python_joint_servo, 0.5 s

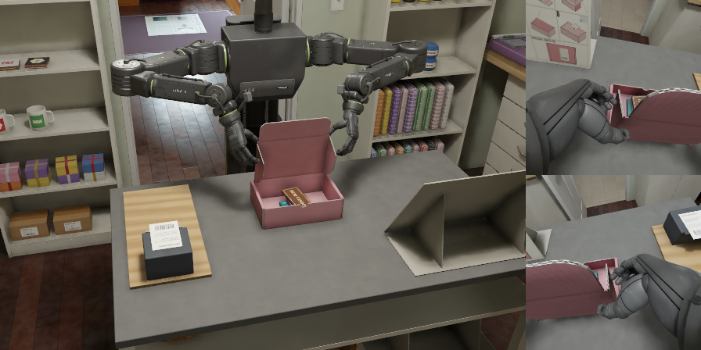R joints 97 61 -97 125 76 -56 114, 472 -113 194, -8 72 -69, 82 -35 -45, 45, tips 12 10 105, 17 69 105, 3 67 105, -11 68 102, -23 70 92. L joints 98 62 -99 126 76 -55 114, 472 117 194, -7 -72 -69, -82 -34 45, 45, tips 12 -11 104, 17 -69 105, 4 -68 105, -11 -68 102, -23 -70 92. Torso joints 751. Base. Camera 1842 -432 975, -83 20 -52, 23 97 1
right.servo_j([1.691, 1.057, -1.697, 2.190, 1.318, -0.982, 1.994])
right.gripper.move(0.045)
right.move_thumb(0.012, 0.010, 0.105)
right.move_index(0.017, 0.069, 0.105)
right.move_middle(0.003, 0.067, 0.105)
right.move_ring(-0.011, 0.068, 0.102)
right.move_little(-0.023, 0.070, 0.092)
left.servo_j([1.712, 1.074, -1.727, 2.194, 1.320, -0.954, 1.987])
left.gripper.move(0.045)
left.move_thumb(0.012, -0.011, 0.104)
left.move_index(0.017, -0.069, 0.105)
left.move_middle(0.004, -0.068, 0.105)
left.move_ring(-0.011, -0.068, 0.102)
left.move_little(-0.023, -0.070, 0.092)
torso.move(0.751)
base.move(0.000, 0.000, 0.000)

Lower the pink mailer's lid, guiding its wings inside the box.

right.servo_j([1.642, 0.959, -1.703, 2.032, 1.395, -0.967, 1.920])
right.gripper.move(0.044)
right.move_index(0.018, 0.068, 0.106)
right.move_middle(0.003, 0.068, 0.105)
right.move_little(-0.023, 0.070, 0.091)
left.servo_j([1.664, 0.971, -1.733, 2.034, 1.400, -0.944, 1.914])
left.gripper.move(0.044)
left.move_index(0.018, -0.067, 0.106)
left.move_middle(0.003, -0.068, 0.105)
left.move_ring(-0.010, -0.069, 0.102)
left.move_little(-0.023, -0.070, 0.091)
